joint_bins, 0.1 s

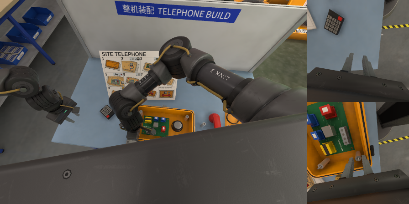R joints 72 -14 -117 101 -71 -22 132, 287 45 879, 0 0 -100, -96 28 1, 24. L joints 88 49 -124 117 -58 -16 30, 401 341 932, 0 0 -100, -83 55 0, 28. Torso joints 884. Base. Camera 112 -10 1558, 44 -8 -90, -17 -99 0

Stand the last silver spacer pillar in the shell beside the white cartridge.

134 138 129 142 127 128 118 56 128 128 128 128 128 128 128 64 128 128 128 128
